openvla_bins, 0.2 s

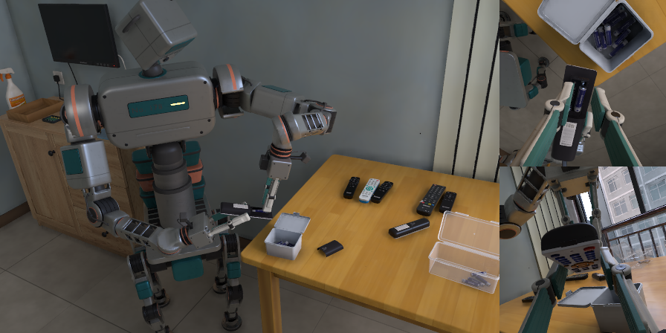R -23 146 1432, 91 -39 -15, 8 52 -85, 44. L 54 114 1411, -19 85 50, 8 52 -85, 26. Camera 923, -8 -88 -46

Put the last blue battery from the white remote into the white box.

128 128 128 128 128 128 61 128 128 129 128 128 128 36
